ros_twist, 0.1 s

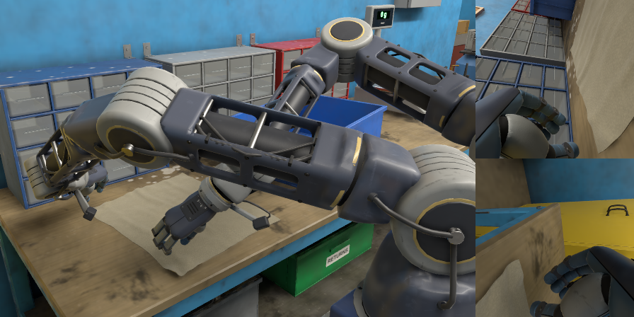R 601 248 957, 56 -1 -83, -1 100 -1, 23, tips 13 21 104, 17 57 105, 3 57 105, -11 56 102. L 899 282 958, 58 -8 -81, -32 89 -32, 22, tips 12 -22 104, 18 -57 105, 4 -57 105, -11 -57 103. Camera 27 586 1393, 71 -60 -38, -65 -76 0

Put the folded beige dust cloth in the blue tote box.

right_twist: {linear: {x: 0.043, y: -0.023, z: 0.112}, angular: {x: 0.17, y: 0.20, z: -0.49}}
right_gripper: {position: 0.030}
right_thumb: {thumb_x: -0.001, thumb_y: 0.040, thumb_z: -0.009}
right_index: {index_x: -0.001, index_y: -0.038, index_z: -0.008}
right_middle: {middle_x: 0.001, middle_y: -0.038, middle_z: -0.009}
right_ring: {ring_x: -0.010, ring_y: -0.016, ring_z: 0.000}
left_twist: {linear: {x: -0.045, y: -0.001, z: 0.114}, angular: {x: -0.17, y: 0.34, z: 0.51}}
left_gripper: {position: 0.029}
left_thumb: {thumb_x: -0.001, thumb_y: -0.055, thumb_z: 0.001}
left_index: {index_x: 0.001, index_y: 0.055, index_z: 0.003}
left_middle: {middle_x: 0.000, middle_y: 0.046, middle_z: 0.005}
left_ring: {ring_x: -0.002, ring_y: 0.023, ring_z: 0.000}
